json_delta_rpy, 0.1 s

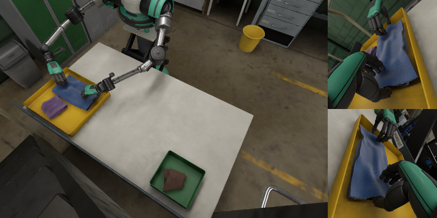R 668 -192 44, 24 18 -95, 30 92 25, 44, tips 15 17 124, 21 77 125, 4 76 125, -12 77 122, -27 79 109. L 662 55 45, 23 -20 -95, -28 92 -26, 45, tips 15 -17 124, 21 -77 125, 4 -77 125, -13 -76 122, -27 -78 109. Base. Camera 999 788 1044, -43 -25 -86, -52 85 1

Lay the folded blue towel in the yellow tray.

{"right": {"position": {"x": -9.0, "y": -2.4, "z": 17.4}}, "left": {"position": {"x": -8.8, "y": 2.8, "z": 17.2}, "grip": 0.47}}
